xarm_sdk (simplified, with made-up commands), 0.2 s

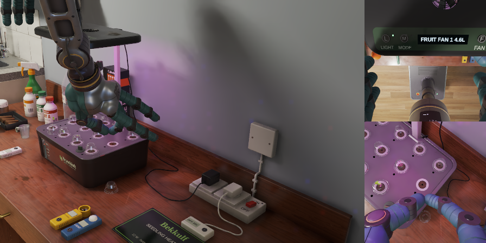R 763 -166 195, 47 30 -83, 65 -76 9, 0, tips 0 -15 232, 37 148 219, 0 10 235, -37 148 220. L 652 36 510, 0 0 -100, 0 -100 0, 202, tips 0 120 232, 37 -117 234, 0 -117 234, -37 -117 234. Camera 124 -1108 676, 67 65 -37, 71 -71 4
right.set_servo_cartesian([762.9, -165.9, 195.2, 173.8, -33.7, 43.9])
right.set_gripper_position(0)
right.move_thumb(0.0, -14.5, 231.7)
right.move_index(36.8, 148.1, 219.0)
right.move_middle(0.0, 10.0, 234.7)
right.move_ring(-36.8, 148.1, 219.9)
left.set_servo_cartesian([651.9, 36.2, 510.5, -179.9, 0.1, 0.0])
left.set_gripper_position(850)
left.move_thumb(0.0, 119.6, 231.8)
left.move_index(36.8, -116.9, 234.5)
left.move_middle(0.0, -116.9, 234.5)
left.move_ring(-36.8, -116.9, 234.5)

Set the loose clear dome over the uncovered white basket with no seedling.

right.set_servo_cartesian([761.9, -169.8, 195.3, 173.9, -33.7, 44.2])
right.move_thumb(0.0, -16.3, 231.0)
right.move_index(36.9, 149.1, 218.5)
right.move_middle(0.0, 11.1, 233.9)
right.move_ring(-36.9, 155.6, 214.6)
left.set_servo_cartesian([652.0, 36.2, 510.4, -179.9, 0.1, -0.1])
